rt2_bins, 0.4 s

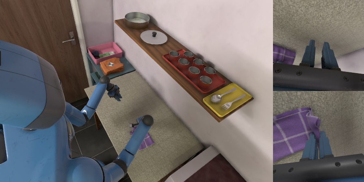R 528 68 88, 4 37 -93, 11 92 37, 11. L 516 343 130, 38 -27 -88, 79 60 16, 20. Base. Camera 127 -370 1147, 41 52 -75, 83 -55 7

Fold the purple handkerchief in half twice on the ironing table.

0 125 109 124 147 125 128 237 128 128 128 128 128 128 202 128 128 128
